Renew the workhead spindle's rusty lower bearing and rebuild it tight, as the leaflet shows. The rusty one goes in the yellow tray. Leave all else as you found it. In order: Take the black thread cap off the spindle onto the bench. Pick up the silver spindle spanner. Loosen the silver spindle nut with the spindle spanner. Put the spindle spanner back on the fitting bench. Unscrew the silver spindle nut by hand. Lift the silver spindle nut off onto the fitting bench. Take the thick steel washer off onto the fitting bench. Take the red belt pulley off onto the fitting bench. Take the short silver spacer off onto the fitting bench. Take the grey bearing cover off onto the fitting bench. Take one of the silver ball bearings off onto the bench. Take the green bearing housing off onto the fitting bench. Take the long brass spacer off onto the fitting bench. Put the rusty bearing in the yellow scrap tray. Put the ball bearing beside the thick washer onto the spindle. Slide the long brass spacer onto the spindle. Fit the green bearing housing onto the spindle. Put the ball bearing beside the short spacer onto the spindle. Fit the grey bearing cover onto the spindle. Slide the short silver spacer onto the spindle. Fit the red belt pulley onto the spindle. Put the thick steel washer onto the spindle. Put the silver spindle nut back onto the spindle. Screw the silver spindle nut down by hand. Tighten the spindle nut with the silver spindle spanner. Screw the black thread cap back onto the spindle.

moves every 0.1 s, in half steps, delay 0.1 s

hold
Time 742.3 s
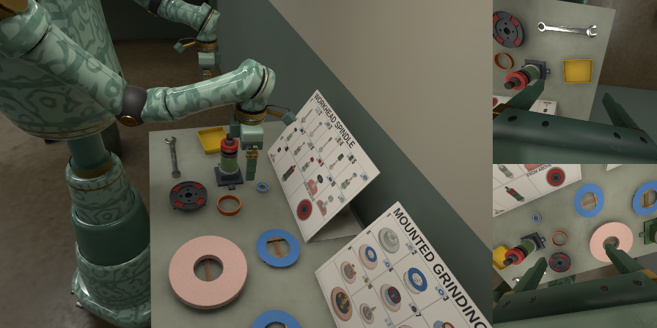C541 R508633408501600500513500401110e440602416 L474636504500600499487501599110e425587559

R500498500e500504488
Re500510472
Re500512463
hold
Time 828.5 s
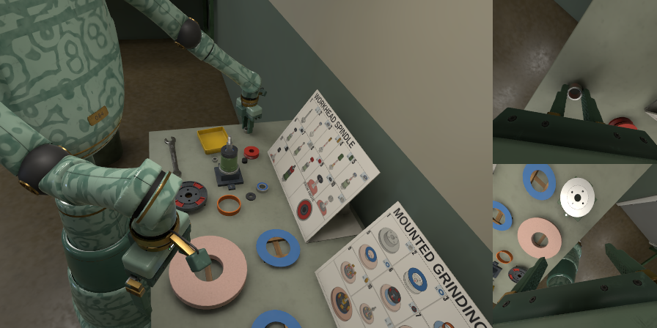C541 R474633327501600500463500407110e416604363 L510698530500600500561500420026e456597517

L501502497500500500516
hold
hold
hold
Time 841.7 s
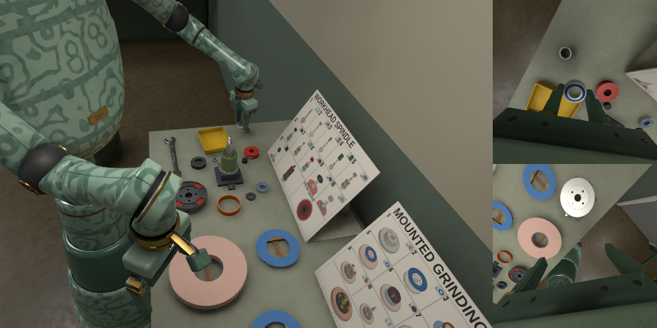C541 R474633327501600500463500407110e416604363 L505688516499600499561500421041e445593530

L501566497
L501544497
L500526496
L500512496
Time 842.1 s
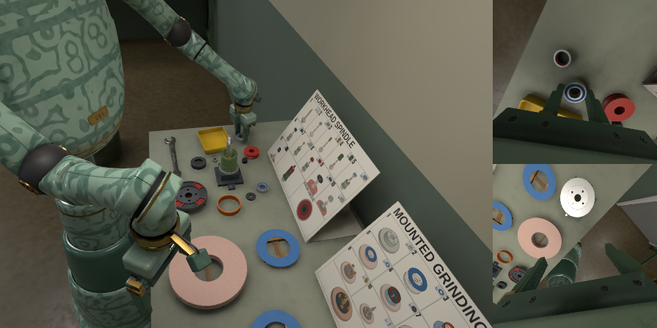C541 R474633327500600500463500407110e416604363 L505698516500600500561500421041e447599522

hold
hold
L501502497500500500515
hold
hold
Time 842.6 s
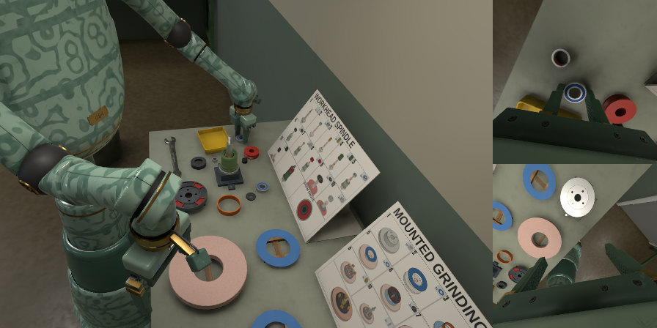C541 R474633327501600500463500407110e416604363 L505699515500600500561500420056e448599521

hold
L499492498
L499468498
L497438499
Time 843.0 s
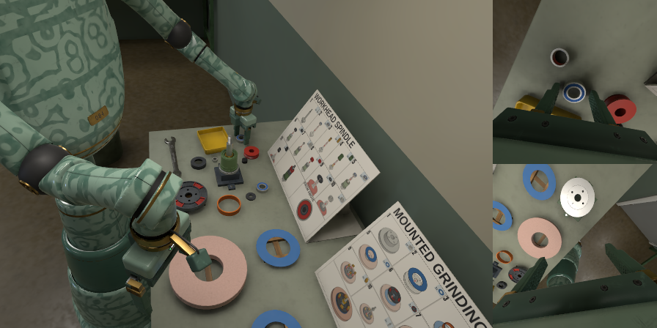C541 R474633327500600500463500407110e416604363 L505698515500600500561500420056e447598524

L497412495
L496394489e485448562
L494386478
L493388467499500503516
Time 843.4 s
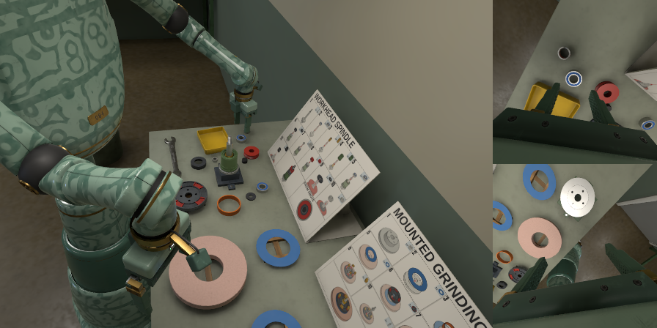C541 R474633328500600500463500407110e416604363 L504677514501600500561500421056e443587537

L490396455
L488404440
L484418421
L484434408
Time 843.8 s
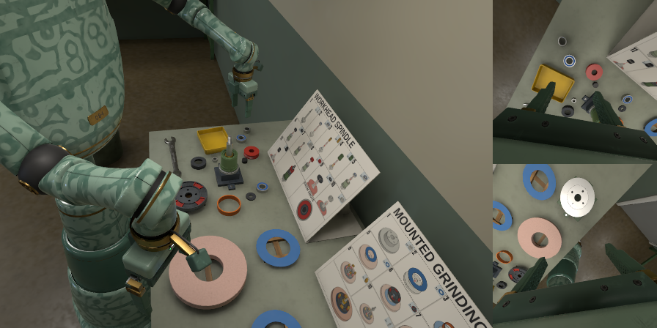C541 R474633327500600500463500407110e416604363 L502655502501600500561500421072e447577542

L482454397
L480470389e526546453
L481486386
L481500391
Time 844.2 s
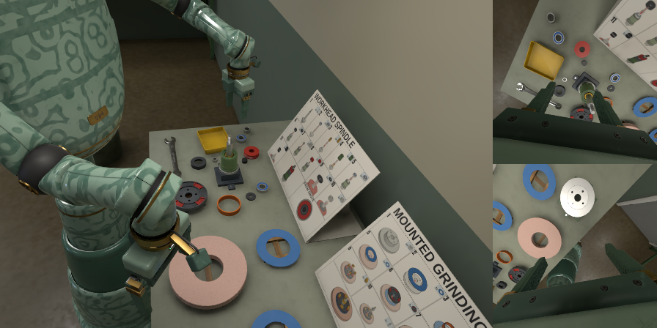C541 R474633327500600500463500407110e416604363 L498646479500600500561500421072e453585533

L485520414499500498500
L490544443
L494570473
L496588493
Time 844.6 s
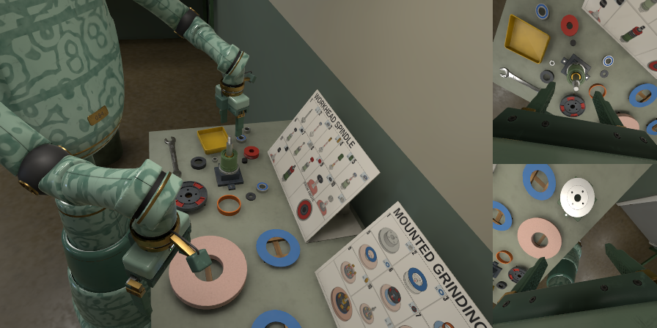C541 R474633327500600500463500407110e416604363 L496653462500600500561500420072e454595522

L498590501
L499580503e477530476
L499560503
L499540503
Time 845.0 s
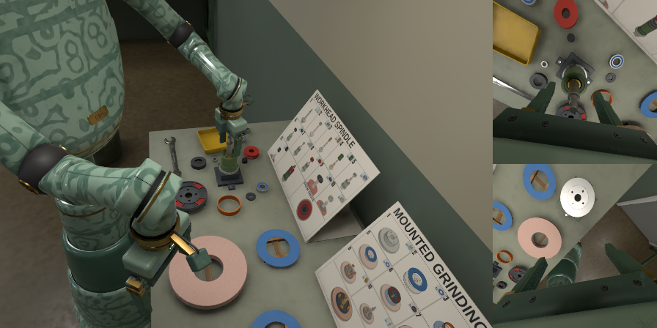C541 R474633327500600500463500407110e416604363 L495671462499600500561500420072e450601516

L499520503
L498506501500500500460
L498500501500500500460
L501500502500500500460
